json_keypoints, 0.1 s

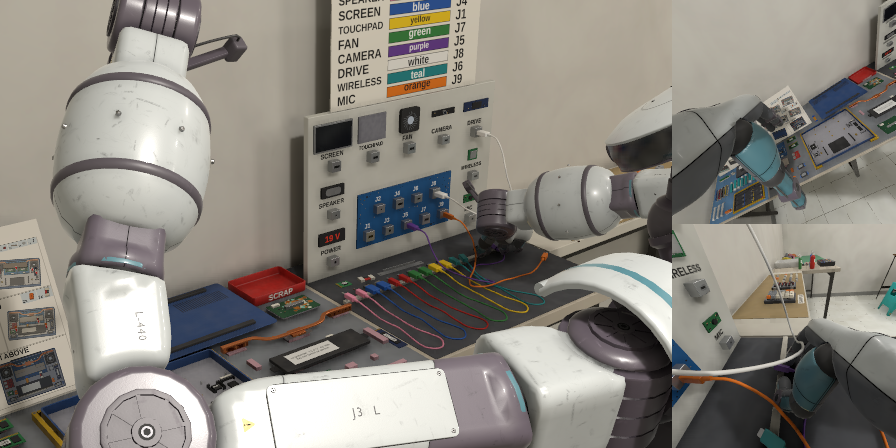R 939 -592 6, 57 -11 -82, -18 -98 1, 11, tips 24 36 133, 26 81 135, 9 54 93. L 608 461 482, 0 0 -100, -100 0 0, 119, tips 21 14 152, 30 -130 154, 6 -130 154. Base. Camera -397 959 887, 72 -58 -38, -63 -78 1
{"right": {"points": [871.1, -578.5, 103.5, 942.0, -576.4, 5.5, 936.4, -607.4, 5.8], "thumb": [24.4, 35.7, 132.9], "index": [26.1, 81.3, 135.1], "middle": [8.9, 53.9, 93.3]}, "left": {"points": [608.3, 460.7, 602.4, 538.9, 460.7, 482.3, 677.9, 460.7, 482.4], "thumb": [21.5, 13.7, 151.9], "index": [29.9, -129.7, 153.6], "middle": [5.8, -130.2, 154.5]}, "base": [0.0, 0.0, 0.000]}

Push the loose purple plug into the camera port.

{"right": {"points": [871.9, -578.3, 102.3, 942.5, -577.7, 4.2, 937.3, -606.0, 4.5], "thumb": [24.4, 38.2, 132.9], "index": [26.1, 77.8, 135.1], "middle": [8.9, 53.9, 93.4]}, "left": {"points": [608.8, 460.6, 602.2, 539.4, 460.7, 482.1, 678.4, 460.7, 482.2]}, "base": [-0.1, 0.0, 0.000]}
